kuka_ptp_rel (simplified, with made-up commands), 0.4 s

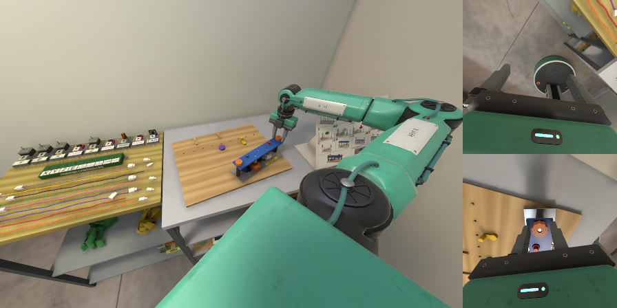R joints 80 104 -85 106 -89 84 90, 364 -651 117, 0 0 -100, -100 -5 0, 39. L joints 111 57 -97 109 104 -96 52, 534 299 267, 0 0 -100, 0 -100 0, 110. Torso joints 638. Base. Head -46 44. Camera 111 -60 582, 50 -51 -70, -72 -70 0

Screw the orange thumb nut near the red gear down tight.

R: PTP_REL {A1 0.37, A2 0.05, A3 -0.28, A4 -0.12, A5 0.21, A6 0.23, A7 -47.97}
